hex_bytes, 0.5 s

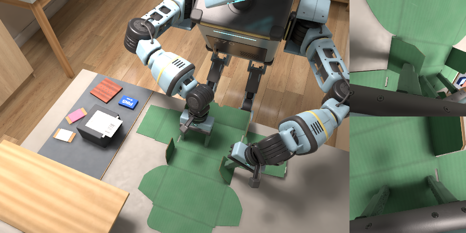R 32 924 521, -8 98 -20, -93 0 37, 80. L 143 890 405, -47 86 18, -81 -50 31, 0. Base. Camera 941, -4 83 56, 100 5 0

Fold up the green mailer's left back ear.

80080080080080080045880080D958800800800FFF800800800
